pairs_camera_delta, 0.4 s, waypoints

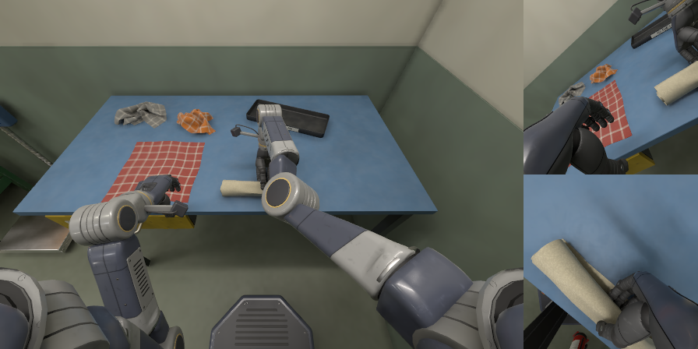R 4 41 688, 5 99 -9, -11 9 99, 26, tips 18 26 125, 21 69 125, 4 66 125, -13 63 122, -27 64 109. L -249 74 558, -1 47 88, 7 88 -47, 60, tips 15 -9 124, 21 -84 125, 4 -84 125, -13 -85 121, -28 -87 109. Base. Head 0 52. Camera 1464, 0 -61 -79

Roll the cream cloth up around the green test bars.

R: position x=+0 y=-1 z=+0 rotation rx=+2.8 ry=-0.1 rz=+0.1 grip=+7 thumb thumb_x=-4 thumb_y=-4 thumb_z=+0 index index_x=+0 index_y=+2 index_z=+0 middle middle_x=+0 middle_y=+5 middle_z=+0 ring ring_x=+1 ring_y=+8 ring_z=-1 little little_x=+0 little_y=+9 little_z=+0 | L: position x=+0 y=+0 z=+0 grip=-1 thumb thumb_x=+0 thumb_y=+0 thumb_z=+0 index index_x=+0 index_y=+0 index_z=+0 middle middle_x=+0 middle_y=-1 middle_z=+0 ring ring_x=+0 ring_y=+0 ring_z=+0 little little_x=+0 little_y=+0 little_z=+0 | base forward=+0 left=+0 turn_left=+0.0
